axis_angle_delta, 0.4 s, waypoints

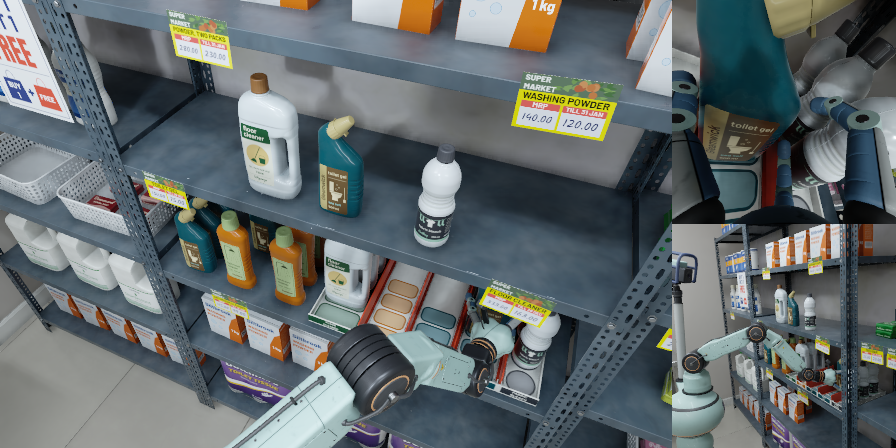R 727 -378 111, 94 -24 -26, -25 -97 0, 106, tips 0 -101 137, 36 21 147, -36 21 147. Base. Camera -69 -287 1071, 66 30 -69, 41 -91 0

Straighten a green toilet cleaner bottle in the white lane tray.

position: 0.0 0.0 0.0; gripper: 9.6; thumb: 0.0 -0.1 0.0; index: -1.2 -0.7 0.1; middle: 1.2 -0.7 0.1
base: 0.0 0.0 0.0
